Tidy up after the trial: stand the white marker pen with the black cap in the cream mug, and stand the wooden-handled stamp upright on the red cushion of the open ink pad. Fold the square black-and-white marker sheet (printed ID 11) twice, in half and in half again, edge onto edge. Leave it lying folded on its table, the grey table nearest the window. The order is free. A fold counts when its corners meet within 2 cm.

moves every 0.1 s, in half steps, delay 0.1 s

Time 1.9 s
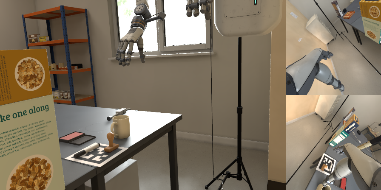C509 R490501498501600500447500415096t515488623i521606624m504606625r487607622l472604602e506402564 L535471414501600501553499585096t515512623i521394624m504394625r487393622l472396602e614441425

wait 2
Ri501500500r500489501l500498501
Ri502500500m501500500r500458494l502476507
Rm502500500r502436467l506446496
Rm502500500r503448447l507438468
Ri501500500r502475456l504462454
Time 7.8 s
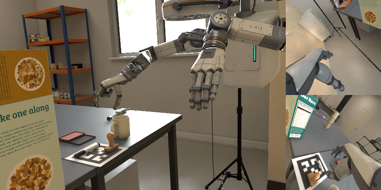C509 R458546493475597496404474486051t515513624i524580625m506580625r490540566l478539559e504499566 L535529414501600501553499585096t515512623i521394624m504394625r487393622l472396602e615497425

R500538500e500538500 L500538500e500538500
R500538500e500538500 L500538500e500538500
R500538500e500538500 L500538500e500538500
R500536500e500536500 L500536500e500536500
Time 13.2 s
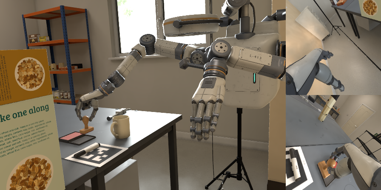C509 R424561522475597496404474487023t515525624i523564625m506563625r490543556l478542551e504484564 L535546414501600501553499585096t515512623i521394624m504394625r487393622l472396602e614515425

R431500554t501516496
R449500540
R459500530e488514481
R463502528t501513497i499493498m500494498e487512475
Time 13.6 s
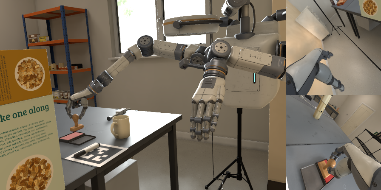C509 R412561532474597496404474487023t515525624i523564625m506563625r490543556l478542551e501486559 L535546414501600501553499585096t515512623i521394624m504394625r487393622l472396602e614516425

R468512526t500511497i499494498m500495498e488518477
R471522518500500500500e487544493
R479534516t500511498e490552503
R489540510t501512498
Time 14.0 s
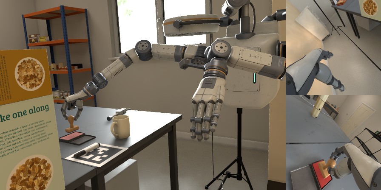C509 R406566537474597496404474487023t515525624i523564625m506563625r490543556l478542551e499494557 L535546414501600501553499585096t515512623i521394624m504394625r487393622l472396602e614516425

R496530502t501511498
hold
hold
hold
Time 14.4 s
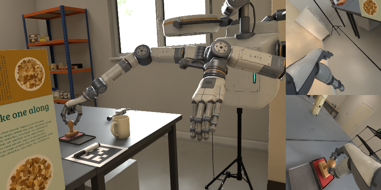C509 R405569538474596497404474487024t515525624i523564625m506563625r490543556l478542551e498496555 L535546414501600501553499585096t515512623i521394624m504394625r487393622l472396602e614516425

hold
R502504499
R502506499
R500510500
R500510500
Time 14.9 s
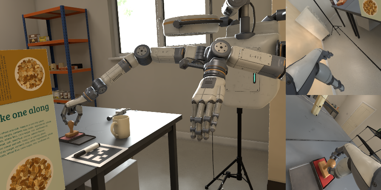C509 R405570537474596497404474487024t515525624i523564625m506563625r490543556l478542551e497497554 L535546414501600501553499585096t515512623i521394624m504394625r487393622l472396602e614516425

R500510500
R501500502t501514497i500493499m500494498
R501498502
hold
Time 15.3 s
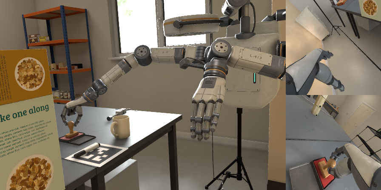C509 R405571537474596497404474487023t515525624i524564625m506563625r490543556l478542551e498497554 L535546414501600501553499585096t515512623i521394624m504394625r487393622l472396602e614516425

hold
hold
hold
Rt501507499i499497499m500497499
Rt500501500i500500501m500499500
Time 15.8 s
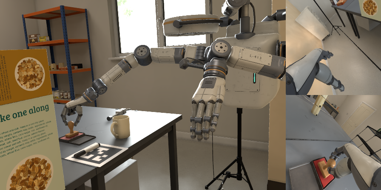C509 R405571538474596497404474487023t515525624i524564626m507564625r490543556l478542551e498497554 L535546414501600501553499585096t515512623i521394624m504394625r487393622l472396602e614516425

Rt500498500i500502500m500502500
Rt500496500i500504500m500504500
Rt500490500i500513499m500513500r500499502l500499501
Rm500512500r500498506l500500503
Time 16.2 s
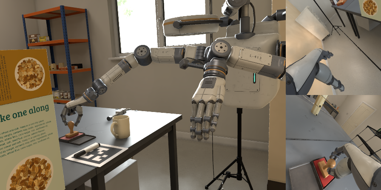C509 R405571538474596497404474487033t515520625i524569626m507569626r490542556l478542551e498497554 L535546414501600501553499585096t515512623i521394624m504394625r487393622l472396602e614516425

Rt500497500i499508500m500508500r500499505l500499503
Ri499501500r500499503l501498506
Rr500500502
Rr500500502l500500503
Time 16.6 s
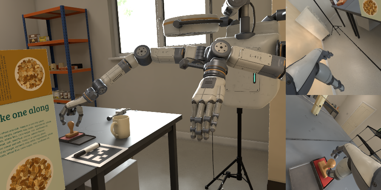C509 R405571538474596497404474487044t515517625i524576626m507577626r490541561l479539557e498497554 L535546414501600501553499585096t515512623i521394624m504394625r487393622l472396602e614516425

Rr500500502l500500502
Rr500500502
Rr500500502
Rr500500502l501500501
Rr500500502
R500484500
R498458501
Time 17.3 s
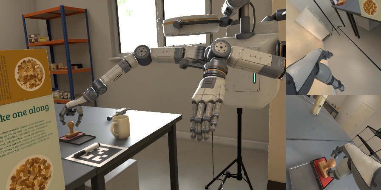C509 R405570538474597497404474487044t515517625i524576625m507577626r490541565l479539559e498496555 L535546414501600501553499585096t515512623i521394624m504394625r487393622l472396602e614516425

R505448488499504498500t500503500i500499500m500498500e510476524
R515454465495512496500t501509499i500496500m500496499r500500499l500500499e507464505
R520464449495518494500t500503500i500498500m500498500r500499500l500499500
R528486429491526491500t500509498i500495499m500495499r500500499l500500499
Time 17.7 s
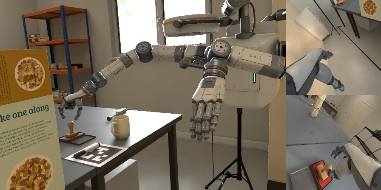C509 R407561532476597496403476493037t515522624i524574625m507574625r490541565l479539559e499489557 L535546414501600501553499585096t515512623i521394624m504394625r487393622l472396602e614516425

R533508413488532490500t500499500i500499500m500499500r500500501l500500501
R537522404487534489500t500498500
R538524401487534489500
R537522404489534488500
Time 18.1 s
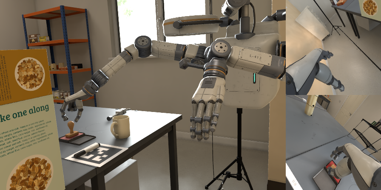C509 R415562513482598493403484518035t515523624i524572625m507572625r490540566l479539560e497486543 L535546414501600501553499585096t515512623i521394624m504394625r487393622l472396602e614516425

R537522406489532488500
R538524405487532489500
R539526412489530488500e510508402
R529524439493520490500e524492395
